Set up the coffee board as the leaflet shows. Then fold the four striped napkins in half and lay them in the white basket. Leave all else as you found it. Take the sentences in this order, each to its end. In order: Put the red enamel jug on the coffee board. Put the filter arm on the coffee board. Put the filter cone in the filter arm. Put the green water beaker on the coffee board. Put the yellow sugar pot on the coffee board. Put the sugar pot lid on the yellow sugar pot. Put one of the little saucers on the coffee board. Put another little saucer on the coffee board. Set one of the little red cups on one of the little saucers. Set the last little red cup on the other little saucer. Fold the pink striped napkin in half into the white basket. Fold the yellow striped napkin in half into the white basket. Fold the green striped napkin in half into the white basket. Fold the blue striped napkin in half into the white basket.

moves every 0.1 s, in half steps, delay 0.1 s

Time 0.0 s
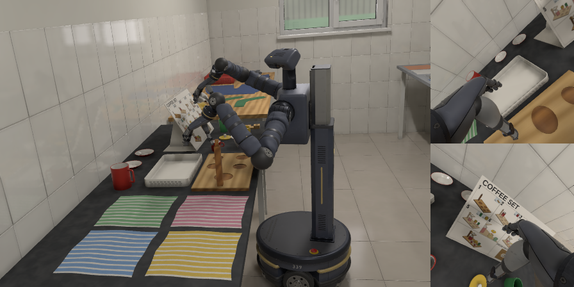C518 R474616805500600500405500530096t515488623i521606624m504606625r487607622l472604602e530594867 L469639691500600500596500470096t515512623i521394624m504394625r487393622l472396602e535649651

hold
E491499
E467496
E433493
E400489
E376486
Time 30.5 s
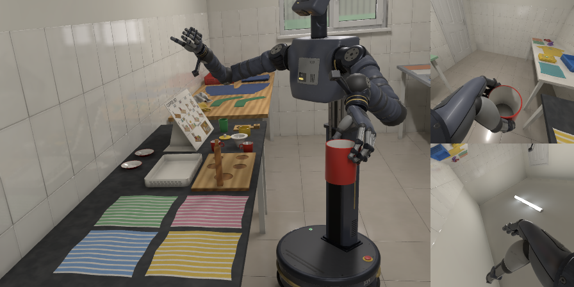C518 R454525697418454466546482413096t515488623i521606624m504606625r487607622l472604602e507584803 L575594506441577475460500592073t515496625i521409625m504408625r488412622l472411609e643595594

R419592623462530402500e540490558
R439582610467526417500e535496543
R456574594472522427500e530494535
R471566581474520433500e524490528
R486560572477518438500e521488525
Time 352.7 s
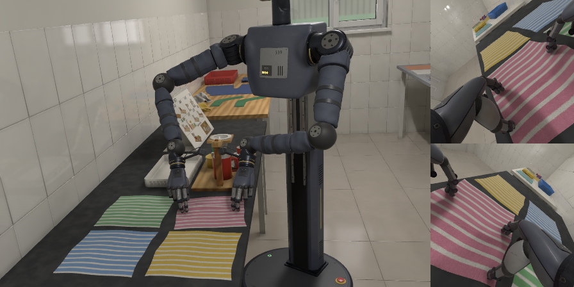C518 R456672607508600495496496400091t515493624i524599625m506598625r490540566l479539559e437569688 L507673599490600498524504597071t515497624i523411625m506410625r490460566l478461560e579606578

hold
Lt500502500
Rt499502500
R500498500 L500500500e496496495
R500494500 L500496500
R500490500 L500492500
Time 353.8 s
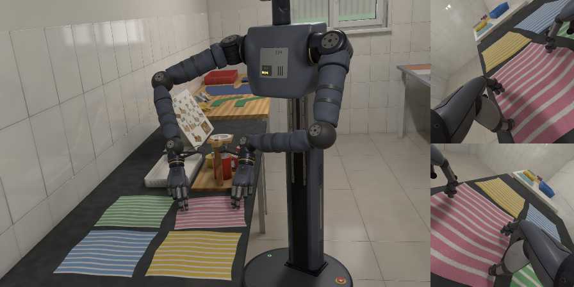C518 R456670604509599495499495400079t515500625i523594626m506595625r490540566l479539559e437567686 L507670599491600498522504597066t515494624i523414625m506412625r490460565l479461559e579605577

R500500473497492501500t500503500i500496500m500495500r499500500l500500501 L496500487498492499500
R500500475497492501500i500497500l500500501 L498500487500492500500t500499500i500502500m500501500
R499500477498494499500t500499499i500499499m500495500r500500501l500500501 L498500487499492502500t500494500i500504500m500502500r500500499l500500499
R498500478500496500500t500502500i500497500m500495500 L497500489497494501500t500499500i500499500m500501500r500499500l499500500
R500500482500496500500t500503500m500495500 L497498492498494499500t500494500i500501500m500504500r500500499l500500499
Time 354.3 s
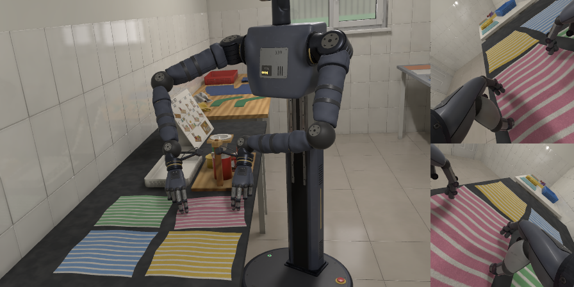C518 R456670597509599494505494400070t515504625i523590626m506588625r490540566l479539560e437566678 L506670595490599495515506599060t515490624i523416626m506414625r490460566l479461559e578605577

R501500485498496499500t500503500i500496500 L499498493t500501500i500500499m500501500r500500501l500500501
R500500491t500503500i500497500 L498500495500498500500i500501500
R500502496500498500500t500503500i500497500 L500502496
R499506497t500506500i500498500m500495499r500500499l500500499 L500506500t500501500
R500510500t500500499i500499500m500499500 L500512500
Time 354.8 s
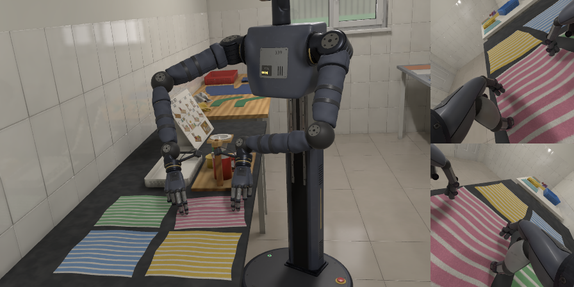C518 R455670595510599494508493401061t515509625i523585626m506584625r490540566l479539560e438566674 L505670594491599495512506599060t515490624i523416626m506416625r490460566l478461560e578605578

R502510501t500503500i500498500m500498500 L500512500
R500508500t500499500i501500500m500502500l501500500 L500508500
R500506500t500499500r500500501 L502506501
R500506500i500501500 L500506500
R500508500
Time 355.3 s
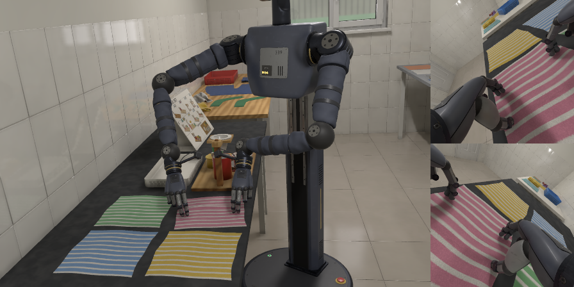C518 R456672594510599494508493401059t515510624i524584626m506584625r490540566l479539559e439567674 L505672594490599495513506599059t515490624i523416626m506416625r490460566l478461560e578606578

R499508502 L500506500
hold
Lt500501500
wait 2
R502506501504500500500 L501504498503500499500
R500504500511500501500 L501502498510500498500t500502500e503494490
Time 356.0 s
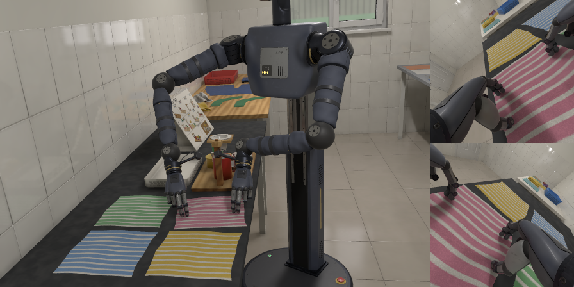C518 R456672595509599496508495400058t515511624i524584626m506584625r490540566l479539559e439566672 L505672594491599496512505599058t515489624i523416626m506416625r490460566l478461560e578606578

R501504498511498501500 L500502496512500499500
R498502499511498501500t500498501 L500502496512500499500
Lt500500501
Lt500499500
R499504502 Lm500500501
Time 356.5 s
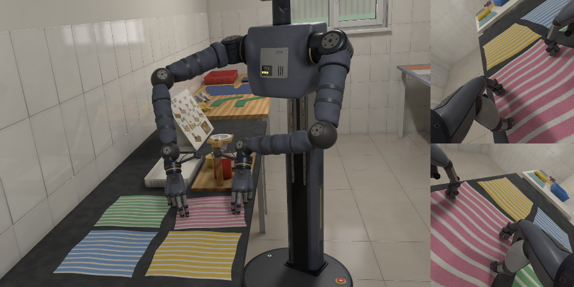C518 R456672594509600503509502400060t515509625i524584626m506584625r490540566l479539559e440561665 L505673593491600504512498599060t515491625i523416626m506416625r490460566l478461560e579605576

R499504502502500501500t501505499i500498499m500498500r500500499
Rt501512499i500495500m500495500r500500497l500500498
Rt501517498i500492499m500491499
Rt500509499i500494500m500492500r500500497l501500497
R499498502498502499500i500495500m500493500r500500497 L500498500498500499500
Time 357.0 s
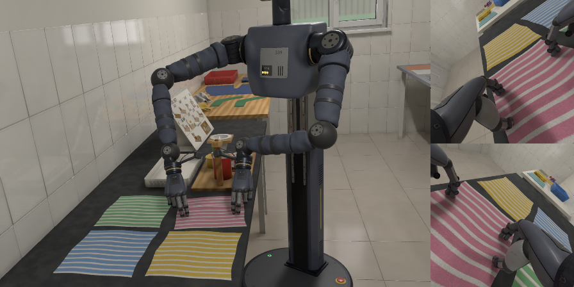C518 R456672594508600503509502400041t516523624i524577625m506579624r490540564l479539557e440561664 L505672593491600503512498599059t515490624i523416626m506416625r490460566l478461560e579605576

R500492500496502500500t500499500m500494500 L500494500496500500500t500498500i500502500m500502501
R499492497496500500500t500496500i500501500m500499500r499500500 L499492497t500495500m500502500r500500499l500500499
R501496494t500492501i500505500m500505501r500500502l500500502 L500496496497500501500t500489500i500504500m500505499r500500497l501500497
R498500495498500499500t499490501i500507500m500508501r500501504l500500503 L501502494t499500500i500501500m500501500r500500499l501500500
R502502496 Lt500503500m500499500r500500501
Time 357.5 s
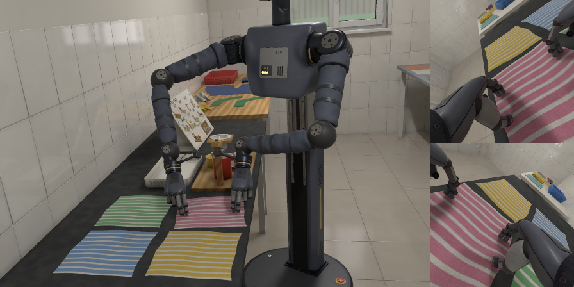C518 R455671594508600500508500400045t515518624i524578625m506577625r490540563l479539557e439562667 L505672593491600500512501599049t515483624i523419626m506420625r490460565l479461558e579605576

R500504500r500500502 L500504500l500500501
R500506500t500498500l500500501 L499506502
hold
R500502500
L500502500
hold
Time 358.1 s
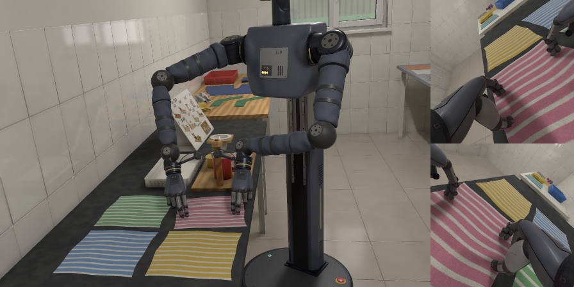C518 R455672593509600500508499400055t515512624i524581625m506581625r490540566l479539559e440563667 L505673592491600500512501599054t515488624i523419626m506418625r490460566l479461559e579605576

hold
R500502500t500501500 Lt500499500
Rt500506500i500497500m500497500r500500499 Lt500494500i500502500m500502500r500500499
Rt501511499i500495500m500495499r500500497l500500498 Lt501490499i500505499m500505499r500500497l500500498
Rt501512499i500494500m500494499l501500497 Lt501488498i500506499m500507499l501500497
Rt501510498i500494499m500493499r500500497 Lt500489498i500507499m500507499r500500497
Rt500504500i500496500r500500497l501501497 Lt500494500m500505500r500500497l501499497
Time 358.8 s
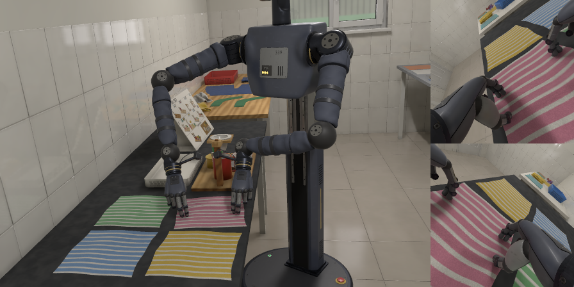C518 R455673593509600500508499400038t516523624i524576625m506577624r490540563l479539557e440564667 L505673592491600500512501599038t516477623i523424625m506423624r490460563l479461557e579605577

R502500501i500497500l500500498 Li500503500r500500497
Rt499498501i500500501m500499501r499500500l501500500 Lt500501501r500500497l500500498
Rt499495501i500502500m500501501r500500502l500500502 Lm500502500r500499498l500500498
Ri500501500m500500501l500500502 Li500501500l500499499
Rt500496500r500500502l500500502 Lt500502500r500499501l500500501
Rt500499500i500497500m500498500r500500503l500500503 Lt499504501i500500501m500501501r500500507l500501506
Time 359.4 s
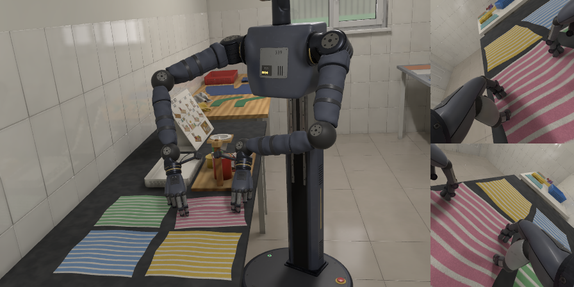C518 R456672593509600500508499400036t515523624i524574625m506573625r490540563l479539557e440564667 L505673592491600500512501599031t516474624i523428625m506428624r490459559l479460553e579605577

Rt500505499i500499500m500499500l500500502 Lr500501504l500501503
Rt501510498i500497499m500497499r500501499l500500499 Ll500500502
Rt501514497i499495499m500495498r500500497 L499500502r499500502l500500502
Rt501513497i499494499m500494498l501500497 Lt500499500i500501500
Rt501513497i499493499m500493499r500500497 Lt500495499i500503499m500502499r500500501l500500501
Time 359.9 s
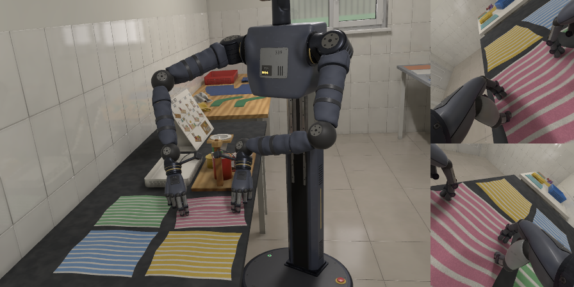C518 R456673594509600500508499400021t516533622i523569624m506569624r491540563l479539557e440564667 L505673592491600500512501599034t515477625i523428626m506428625r490460565l478461559e579605577

R501498498t500508498r500500497l501501498 Lt501490498i500505499m500504499r500499498l501500498
Rt500501500i500498500l500500498 Lt501489498i500505499m500505499r500500497
Rt499496502m500500501r499500497l500500498 Lr500500497l501500497
Rt499494503i501502501l500500498 Lt500498500r500500497
Rt499494502m500501501r500501498l500501498 Lt499510502i500497501m500497501r500500502l500500502
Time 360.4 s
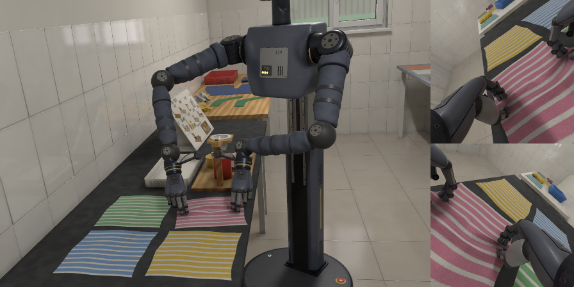C518 R456672593509600500508499400009t516540621i522564624m506564623r490540560l479539554e440563667 L505673593491600500512501599018t516466623i523434624m506433624r490460563l479461557e579605577

Rt499486502i501505501m500505501r500500507l500499505 Lt499510502m500497501r500500502
Rr500500507l500499506 Lr500500502l500500502
Rt500492501 Lr500500502l500500501
Rr500500502 Ll500500501
Rm500501501l500500501
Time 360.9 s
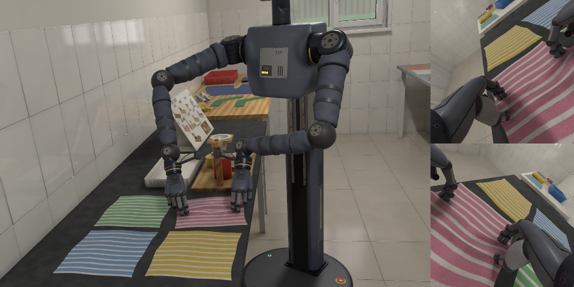C518 R456672593509600500508499400029t515525624i524569625m506569625r490540565l478539558e440563667 L505673593491600500512501599029t515475624i523431625m506431625r490460565l479461559e579605577

Rt500504500i500496500m500496500r500500501 Lt500499500i500501500m500501500
Rt501509498i499497499m500497499 L498500499t501489498i500505499m500504499r500500499l500500499
Rt502521495i499491498m500492497r500500498l501501498 Lt502480494i499509497m500509497r500500497l501500497
Rt503527490i498488496m500488495r500500497 Lt502477492i499511497m499511496
R502500501t502520492r500500497l501501497 Lt501486496m499507498r500500497l501499497
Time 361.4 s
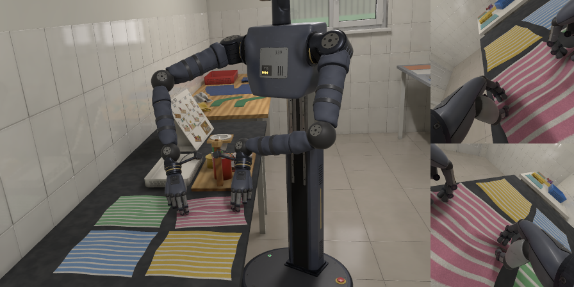C518 R456672593509600500508499400008t516540621i523562624m506563623r490540565l479539558e440563667 L505673592491600500512501599008t516461621i523438623m506437623r490460564l479461558e579605577

Rt501511495i499493498m499493498r500500497 Lt498514505i501493503m500495503r500500499l500500499
Rt501507498i500494499m499497500r500500497l500500498 Lt498514505i501494502m501495503r500500503l500501503
Rt500505499m500497500r500500497l500500498 Lt500502501i500501500m500502500r500500502l500500502
Rt500504499i500495499m500498500r500500497l500500498 Lt500502501i500501500m500500501r500500503l500500503
Rt501513494i499489497m500492497r500501497l500501498 Lt500499502i500502501m500503501
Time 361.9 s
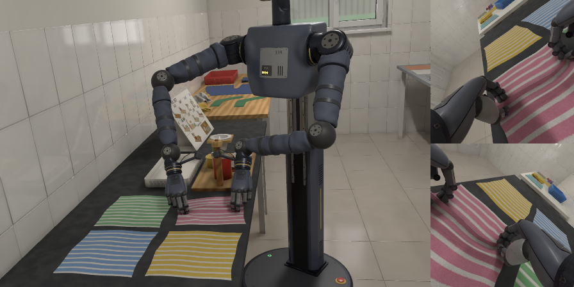C518 R456672593509600500508499400000t517546619i523559624m506557622r490540560l479540555e440564667 L505673592491600500512501599009t516463623i523438624m506439624r490460564l479461558e579605577

Rt502516492i498488496m500491496l500501498 Lt499500502i501502501m500503501
Rt502517492i498488496r500501498l500501498 L500500500t500497500i500504500m500504500
Rt502518491i498488495m499491496l500501498 Lt500495500i500505500m500505500
Ri498487495m499490496r499501499 Lt500495500i500505500m500505500
Rt502518491 Lt500496500i500505500m500505500
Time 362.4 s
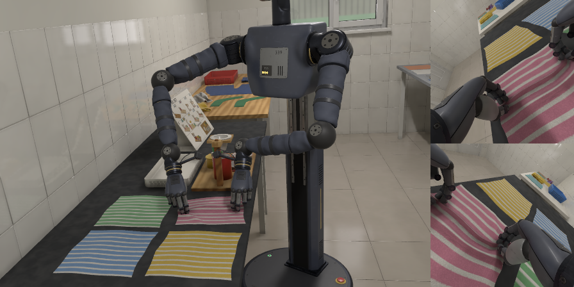C518 R456672593509600500508499400000t516547620i523558624m506555622r490541557l478542551e440564667 L505673592491600500512501599003t515461625i524443626m506443626r490460566l479461560e579605577

Rr500501499 Lt500494500i500506500m500506500
Rt502519491i498486495r500502499 Lt500493499i500506499m500506499
Rm499490496 Li500507499m500507499
Rt502520490m499489495 Lt500498499m500508499
Ri496486495 Lt500496498i498504499m500506498
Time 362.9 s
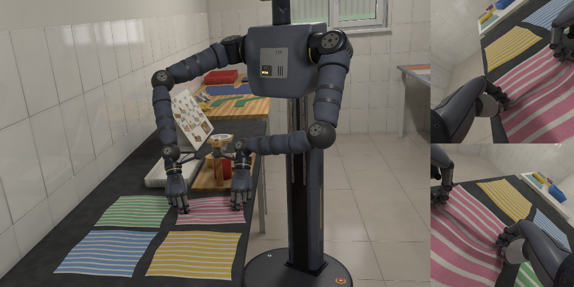C518 R456672593509600500508499400000t516547621i525556625m505555623r490543556l478542551e440564667 L504672592491600500512501599000t515460626i526447626m507446627r490460566l479461560e579605577

Ri496486494m500489494 Lt501482494i496509497m499509495r500500498l500500498
Rt503521489 Lt503468487i495514494m498513491r500500497
Lt504461482i495518492m498517490r500500497l501500497
Lr500500497
R500500500 Li495519491r500500497l501499497
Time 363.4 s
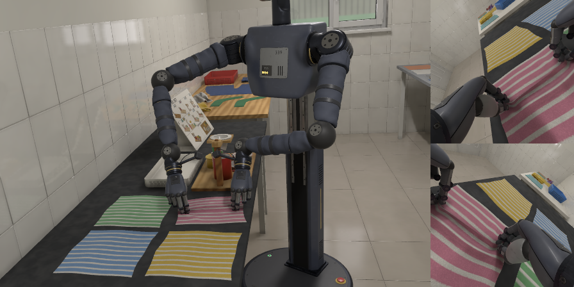C518 R456672593509600500508499400000t516547621i524556625m506554623r490543556l478542551e440564667 L504672592491600500512501599000t514459625i523447626m507448626r490460563l479461557e579605577

L502504501t505464482i496520491r500500497
Lm499517489r500500497l500500498
Lr500500497l500500498
Ll500500498
Lr500499498l500499498
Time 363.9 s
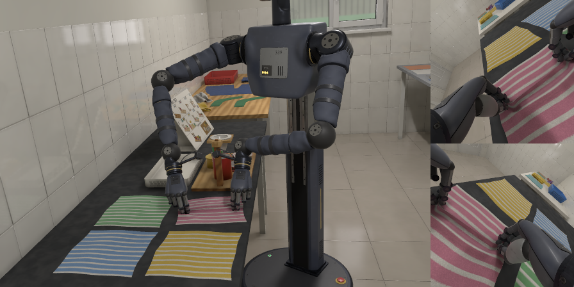C518 R456672593509600500508499400000t516547621i524556625m506554623r490543556l478542551e440564667 L504672592491600500512501599000t514458625i524448626m506448626r491460558l479460553e578605577

L503502499
R500498500 L503498499r499499499l500499499
R500492500 L503494499r499499499l500499499
R500488500 L503490499r499498499
R500484500 L502484501
R497478501 L502478501
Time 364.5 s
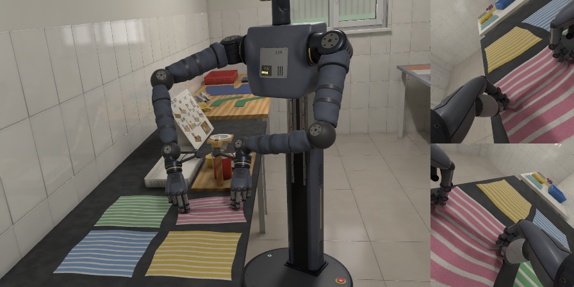C518 R457671593509600500508499400000t516547621i524556625m506554623r490543556l478542551e439562667 L504671592491600500512501599000t514458625i524448626m506448626r490458556l478458551e579605576

R497472501 L501474498e498490487
R498470499 L501472498e496488487
R498470499 L500470500
R500470500 L502470501
R500470500 L503472499
